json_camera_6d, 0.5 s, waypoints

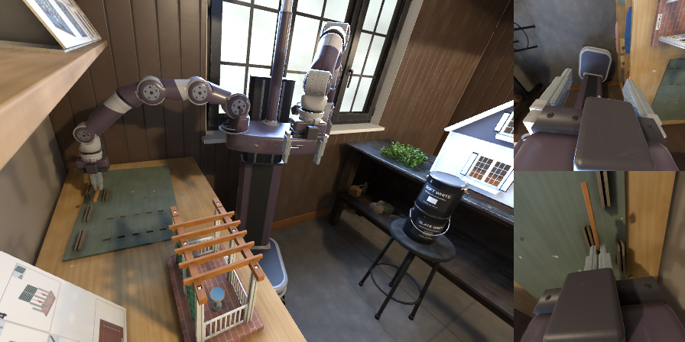R -631 60 914, -12 88 45, -91 8 -40, 5. L 138 -39 719, -11 88 46, -98 -3 -17, 94. Base. Camera 1448, 11 -88 -46
{"right": {"position": [-0.631, 0.060, 0.914], "rotation": [0.385, 0.461, -0.800, -0.915, 0.075, -0.397], "gripper": 0.005}, "left": {"position": [0.138, -0.039, 0.719], "rotation": [0.138, 0.472, -0.871, -0.984, -0.031, -0.173], "gripper": 0.094}, "base": [0.000, 0.000, 0.000]}

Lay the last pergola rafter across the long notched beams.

{"right": {"position": [-0.500, -0.019, 0.800], "rotation": [-0.062, 0.450, -0.891, -0.991, -0.137, 0.000], "gripper": 0.000}, "left": {"position": [0.139, -0.038, 0.719], "rotation": [0.138, 0.473, -0.870, -0.984, -0.033, -0.174], "gripper": 0.094}, "base": [0.000, 0.000, 0.000]}
